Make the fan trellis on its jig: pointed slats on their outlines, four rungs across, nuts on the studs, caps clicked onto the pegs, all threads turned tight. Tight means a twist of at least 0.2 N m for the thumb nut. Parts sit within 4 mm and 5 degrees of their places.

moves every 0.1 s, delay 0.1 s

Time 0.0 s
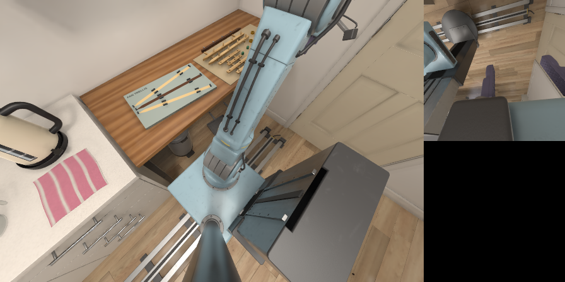C564 R582577381500600500569500573072e531515318

hold
R500497500
R500491500e500491500
R500483500e500482500
R500477500e500478500
R500474500e500479500
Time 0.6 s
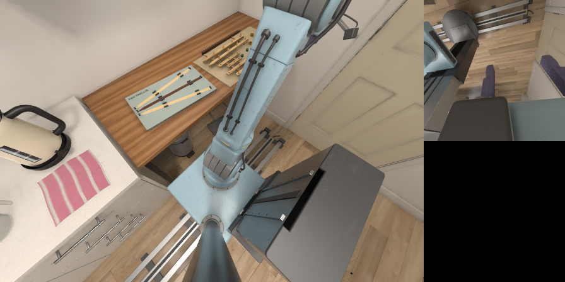C564 R582577381500600500569500573072e531516318

R500477500e500480500
R500480500e500480500
R500482500e500480500
R500486500e501480501
R500493500e501487501
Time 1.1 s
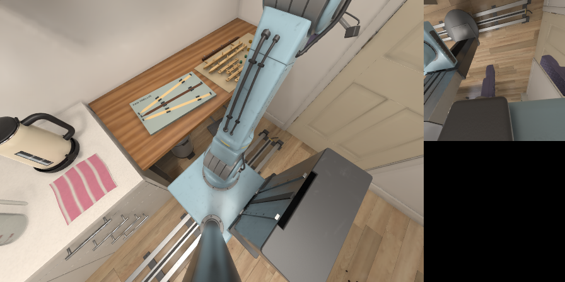C564 R582576381500600500569500573072e531516318

hold
hold
hold
hold
hold
B500496500
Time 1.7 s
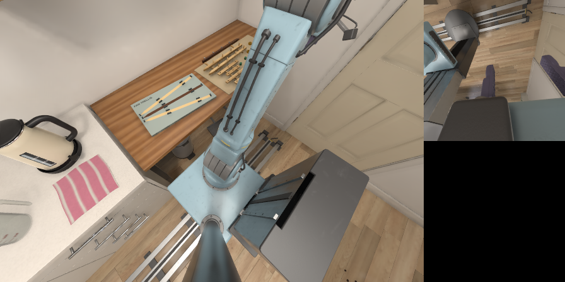C564 R582577381500600500569500573072e531515318

B500490500
B500481500
B500473500
B500466500
B499459500
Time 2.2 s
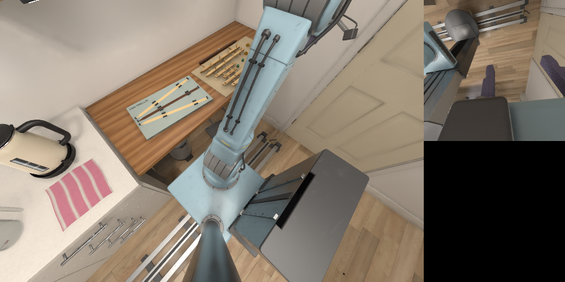C564 R582577381500600500569500573072e530515317

B499453500
B500447500
B500443500
B500439499
B500436499
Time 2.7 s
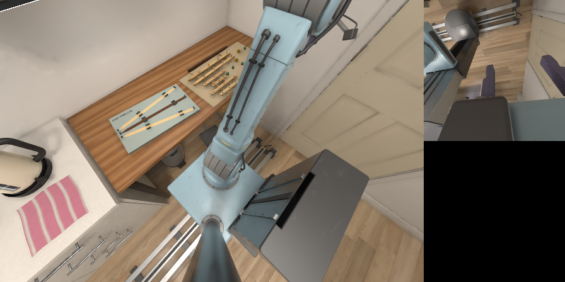C564 R582577381500600500569500573072e529515316

B499434500
B499432500
B500432500
B500435500
B500436500
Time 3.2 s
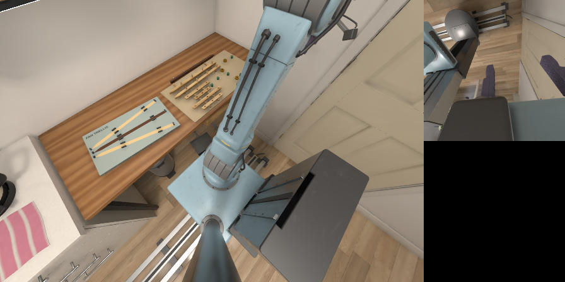C564 R582578381500600500569500573072e529515315

B500439500
B499443500
B499447500
B500451500
B500458500
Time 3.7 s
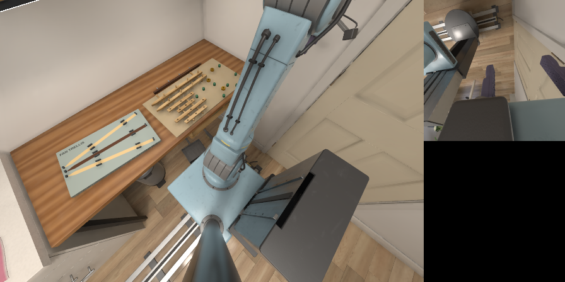C564 R582577381500600500569500573072e529515316

B500466499
B500473499
B500480500
B500488500
B500495500
